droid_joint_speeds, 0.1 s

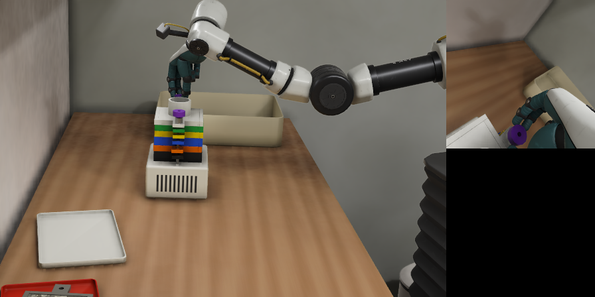R joints 71 12 49 -29 -98 58, 642 -444 208, 1 0 -100, 23 -97 0, 28, tips 15 27 124, 24 69 126, 6 70 125, -9 40 63, -21 39 57. Torso joints 297. Base. Camera 948 1263 623, -23 -93 -30, -97 22 5

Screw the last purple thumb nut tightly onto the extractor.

[-0.42, 0.36, 0.99, 1.26, 0.19, -1.68, 0.68, 0.000, -0.012, -0.001, 0.000, 0.012, 0.000, 0.000, 0.000, 0.000, 0.000, 0.000, 0.010, -0.004, -0.001, 0.013, 0.000, 0.000, 0.000, 0.00]
